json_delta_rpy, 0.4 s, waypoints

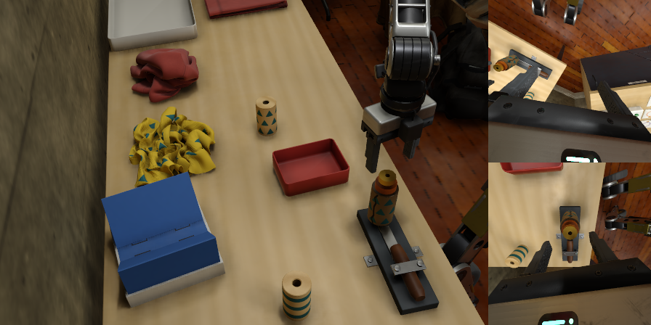R 429 -118 199, 0 0 -100, -100 8 0, 69. L 306 153 352, 0 0 -100, 0 100 0, 110. Base. Camera 917 348 846, -28 -65 -71, -88 46 -7

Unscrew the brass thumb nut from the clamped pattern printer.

{"right": {"position": {"x": -0.8, "y": 0.0, "z": -48.5}, "rotation": {"roll": 0.0, "pitch": 0.1, "yaw": 2.0}, "grip": 0.44}, "base": {"forward": -0.2, "left": 0.0, "turn_left": 0.0}}
